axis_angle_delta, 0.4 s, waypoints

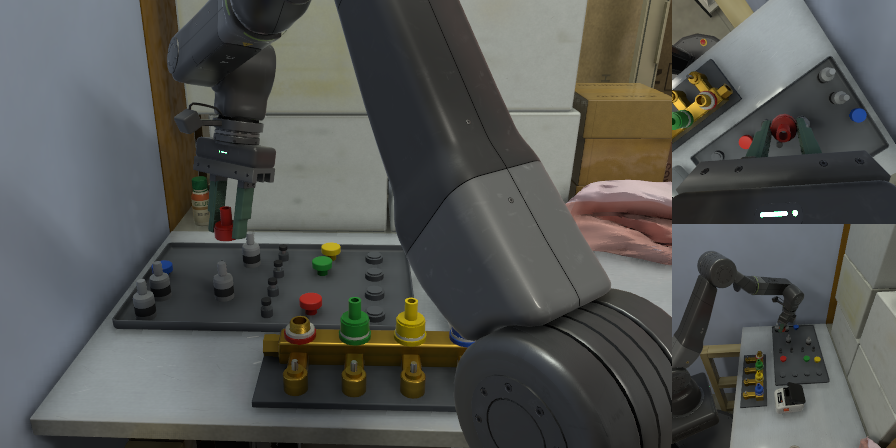R 610 140 891, -16 21 -97, 80 60 0, 35. Base. Camera -186 249 1228, 87 -30 -39, -33 -94 -1

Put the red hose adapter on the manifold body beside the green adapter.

position: -12.7 -4.6 -1.4; rotation: 0.00 0.01 1.00 24.4; gripper: 0.1
base: 0.0 0.0 0.0
